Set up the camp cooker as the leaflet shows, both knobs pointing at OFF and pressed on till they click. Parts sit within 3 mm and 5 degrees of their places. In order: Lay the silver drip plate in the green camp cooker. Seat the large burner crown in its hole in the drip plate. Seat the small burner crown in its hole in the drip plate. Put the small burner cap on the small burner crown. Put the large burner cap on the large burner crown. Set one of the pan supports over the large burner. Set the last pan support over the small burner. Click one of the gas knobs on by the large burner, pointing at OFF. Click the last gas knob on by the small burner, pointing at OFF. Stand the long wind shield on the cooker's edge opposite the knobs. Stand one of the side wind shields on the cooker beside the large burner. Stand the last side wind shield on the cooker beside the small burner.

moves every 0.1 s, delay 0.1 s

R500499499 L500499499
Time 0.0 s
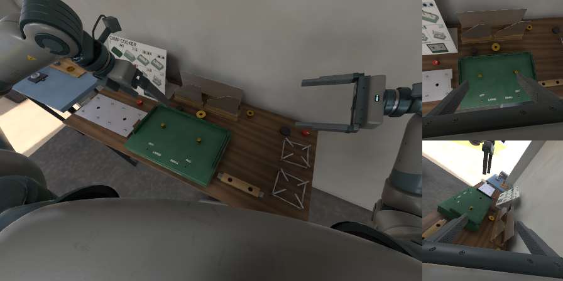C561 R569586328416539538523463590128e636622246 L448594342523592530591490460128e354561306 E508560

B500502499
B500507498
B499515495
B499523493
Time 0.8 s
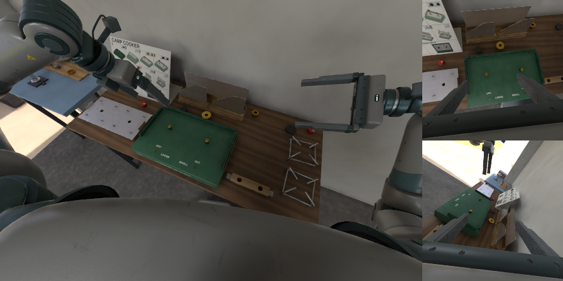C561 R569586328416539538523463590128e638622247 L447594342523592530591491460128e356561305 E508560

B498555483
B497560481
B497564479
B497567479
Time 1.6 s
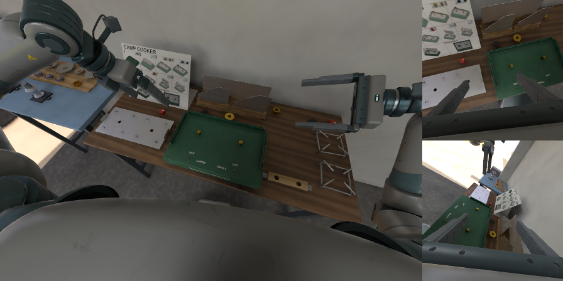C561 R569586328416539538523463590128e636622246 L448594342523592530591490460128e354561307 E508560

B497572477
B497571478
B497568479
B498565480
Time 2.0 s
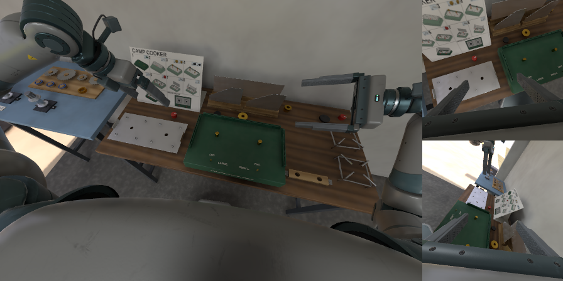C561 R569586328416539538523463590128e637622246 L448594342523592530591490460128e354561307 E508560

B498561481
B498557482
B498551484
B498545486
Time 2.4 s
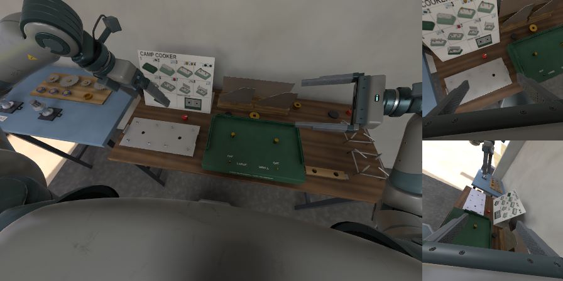C561 R569586328416539538523463590128e637622246 L448594342523592530591490460128e355561307 E508560

B498539488
B498532490
B499525492
B499517494
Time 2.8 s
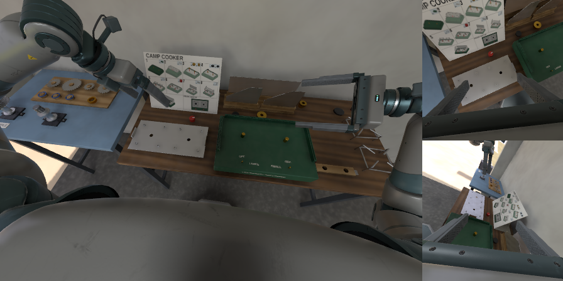C561 R569586328416539538523463590128e638622246 L448594342523592530591490460128e356561306 E508560

B499509497
hold
hold
hold
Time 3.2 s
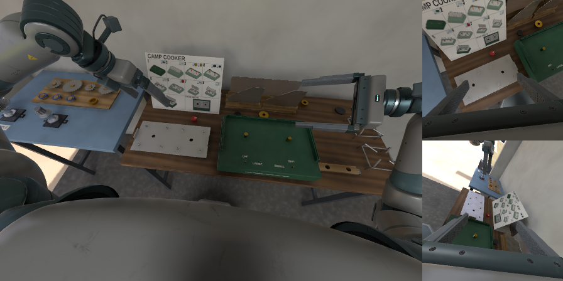C561 R569586328416539538524463590128e636622246 L448594342523592530591490459128e354561307 E508560

hold
hold
R490506501499500498496 L491506501502505499495
R481514502497500497488 L484514504503510498488
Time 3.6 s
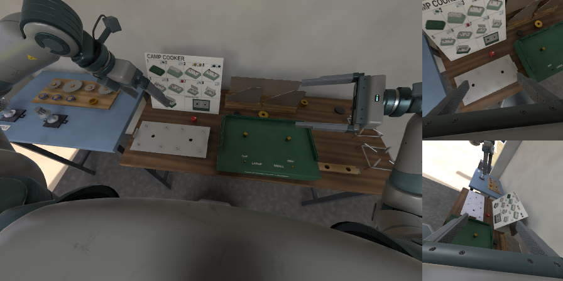C561 R568586328416539538523463590126e636622246 L447595342524592530591490459126e354561306 E508560

R467525505494499494500 L475523507505516497500
R456533507492499492493 L469529509507520496494
R448540509491498490500 L464532510508522496500
R445544509490499490495e476509535 L463533511509523496495
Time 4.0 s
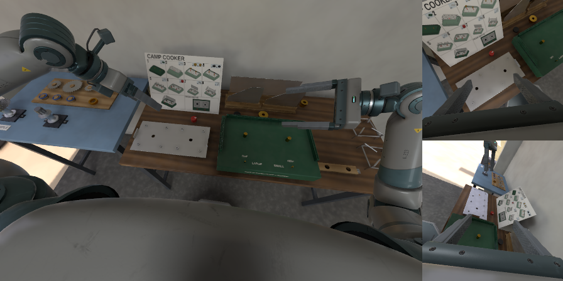C561 R557596331419548533520469593109e633623252 L439603345533590530581490442110e343560288 E508560

R444545509490499489500e470511538 L462533511509523495500
R443545510490499489494e466512540 L463533511508524495496
R443545510490499489500e463512541 L462534510508524495500
R443545510490500489495e459512540 L462534510508524494495
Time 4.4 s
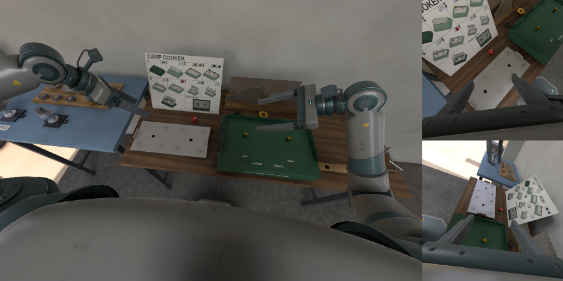C561 R539610335424560526515478596098e624627264 L428614349545585526562491422101e337554272 E508560

R444545510490500489500e456512538 L461534510508523494500
R444544510491501489496 L461533510507523493496
R444545509491501489500 L461533509507523493500
R444544509491501489500 L463534509506524493497
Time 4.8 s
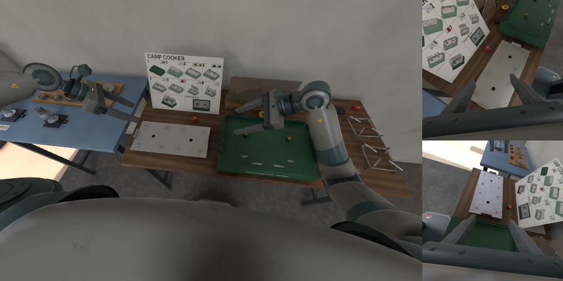C561 R522624338432571519514487598089e610630276 L416625352557580519540493409092e336552267 E508560

R444544509491501488500 L463534508506524493500
R445544510491501488495 L463534508505524492500
R446544510491501488500e444505528 L463534508505524492500
R449543509492501490500 L463534507505524492495
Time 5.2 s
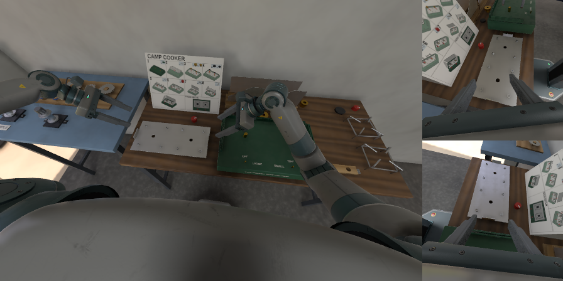C561 R504639342442580511513495599084e595632286 L404636355567574507515495401089e338559273 E508560

R462540506494501492500 L463534507505524492500
R477535503 L465534506504522493500
R490524501 L474533503503517495500
R497513499 L485531501502511497500
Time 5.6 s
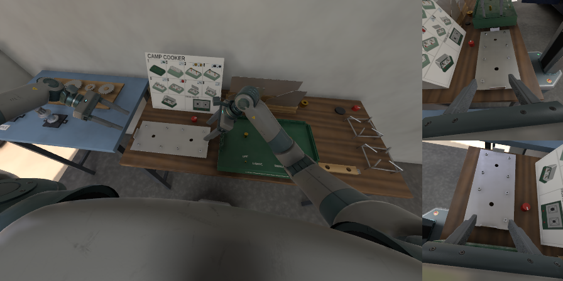C561 R495650343448585507514500599084e585634288 L394647358573567493491499400084e344571282 E508560

L494522499
L498513499
hold
hold
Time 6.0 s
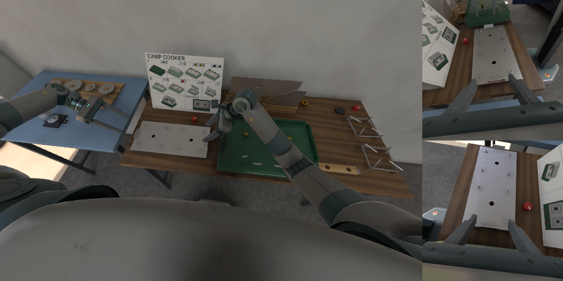C561 R494652344448585507514500599084e585634288 L391653358574566490486500401084e346576285 E508560

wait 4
L501498498
R502498498 L502497498
hold
hold
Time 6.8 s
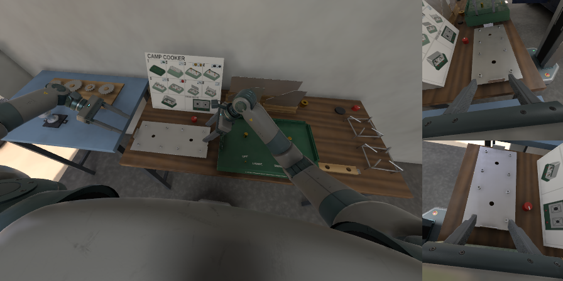C561 R494651343448585507514500599084e585634288 L392653358574567490486500401084e346576285 E508560

hold
hold
R501507497 L507505496
R503516496500499500500 L513511493
R504525494 L520518490
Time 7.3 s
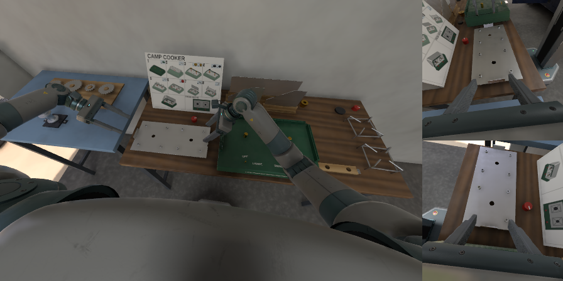C561 R494652343448585507514500599084e586635287 L392653357574567490486500401084e346576285 E508560

R504529494 L523522489
R501529495e499510485 L522524490
R499527496e497510487 L519525492501500500500
R497524497e495508490 L515523494e505510505
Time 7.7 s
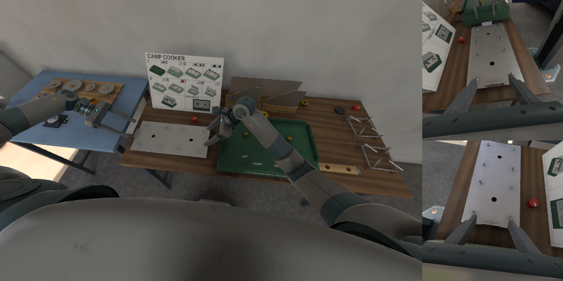C561 R495661342448585507513500599084e586638282 L399660355574567490486500401084e346579284 E508560

R497519498e495506493 L511520497
R498513499 L507513498
hold
hold
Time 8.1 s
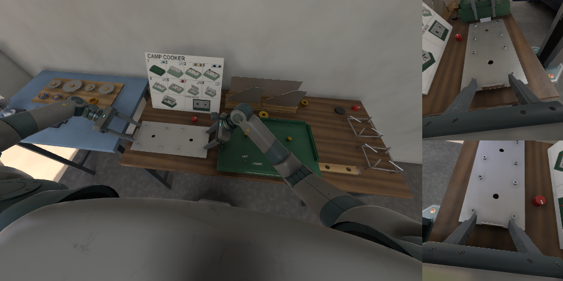C561 R494667342448585507513500599084e585639280 L402667354574567490486500401084e347581285 E508560

R500499499500500500460 L501500499500500500460
R501499499500500500460 L501499499500500500460
R501499499500500500460 L501499499500500500460
R501499499500500500490 L501499499500500500490
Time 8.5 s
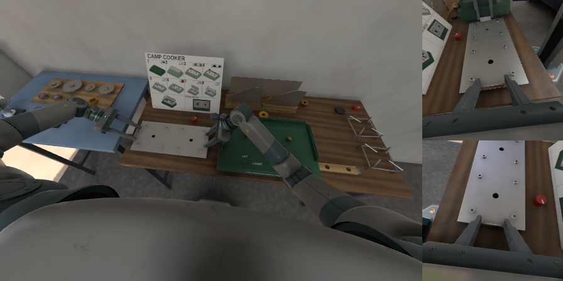C561 R494668342448585507513500599059e585639280 L402667354574567490486500401059e347581285 E508560

R501499499500500500490 L501499499500500500490
R501499499500500500490 L501499499500500500490
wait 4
R501487499 L501487499
R501474499 L501474499
R501458500 L501458499
R501449499 L502448498
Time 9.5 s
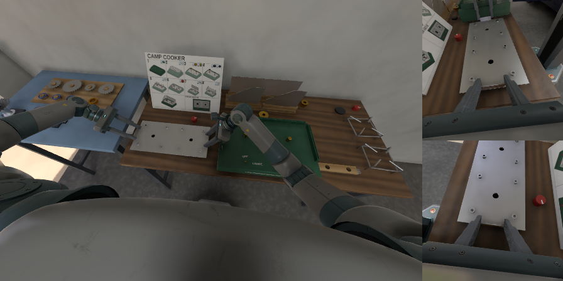C561 R494664341448585507513500599060e586637282 L402663354574567490486500401060e346578284 E508560

R505440499e498483525 L505440498
R512436499e504479527 L512436498
R528441499e526471525 L528441499
R546453499e544471515 L546452499
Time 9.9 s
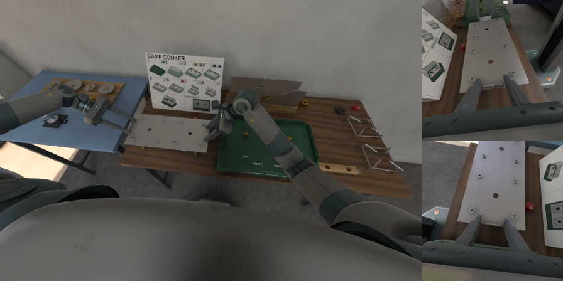C561 R496646342448585507513500599060e587631290 L404646354574567490487501401060e342569281 E508560

R562469499 L562469499
R571483499 L571482499
R574492499 L574492499
R575497499 L575496500
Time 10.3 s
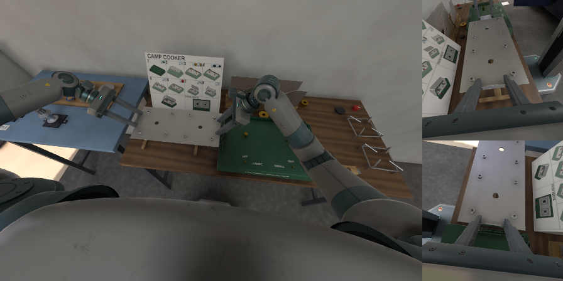C561 R514637342447585506513500599060e605625288 L422636354573568491487500401060e343570283 E508560

R576498499e551488470 L576498499
R577499499 L577498499
R577500499 L577498499e524522535
R577500499 L577498499e528523538
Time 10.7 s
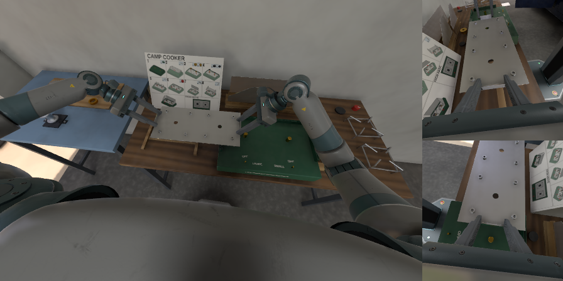C561 R540637341447584506512500599060e621621278 L448637354573568491487500401060e349576292 E508560

R577500499 L577498499e531522540
R577500499 L577498499e534522541
R577500499 L577498499e538522542
R577500499 L577498499e541522542
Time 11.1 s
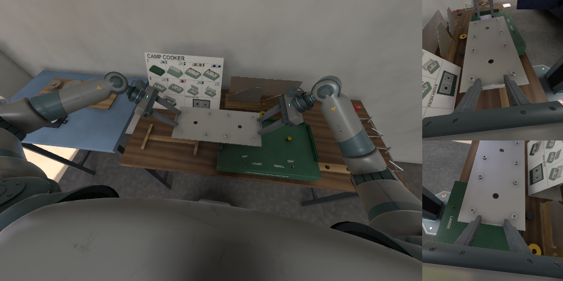C561 R560637341447584506512500599060e634615267 L468637354573568491487500401060e358583304 E508560

R576500499 L577498499e545521542
R576499499 L576498499e548520541
R576499499 L576498499e551519540
R575500499 L576498498500501498500e554518539
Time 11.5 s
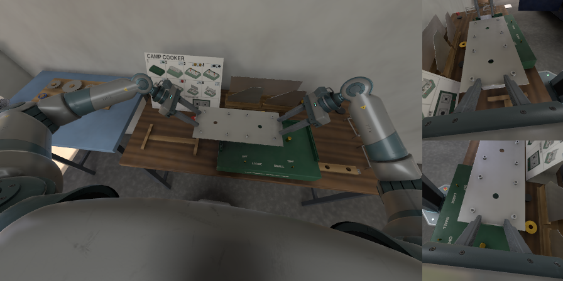C561 R584637341447584507512500599060e642608259 L492637354573568491487500401060e372589317 E508560

R573500499 L573499498e555516536
R568500499 L568498498
R554500498 L554498498
R539500498 L540498498
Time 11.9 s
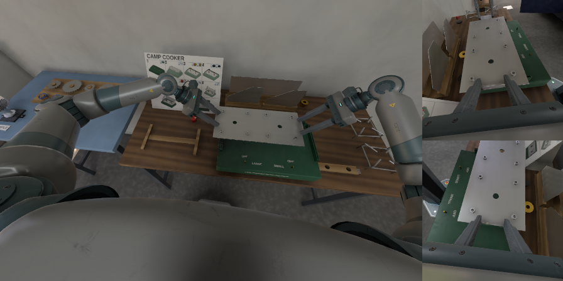C561 R606637341447584506512500599060e648602254 L514637353573567491487500401060e388593327 E508560

R526499499 L527498498
R518499499 L518498498
R511499499 L511498498
hold
